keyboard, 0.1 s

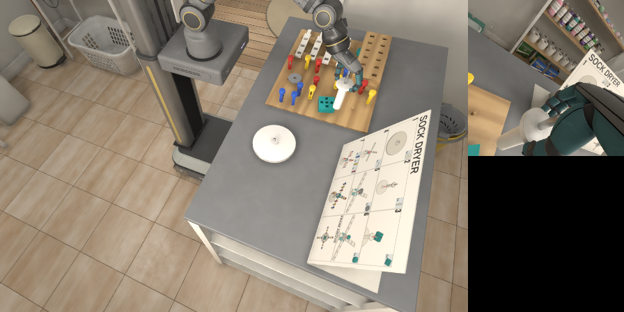R 295 675 630, 1 100 -1, 67 -1 -74, 45, tips 12 10 105, 17 67 105, 3 67 105. Base. Camera 1717, -6 87 49, 100 7 0

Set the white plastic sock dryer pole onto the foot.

> a21 f2 s9 q2 x15
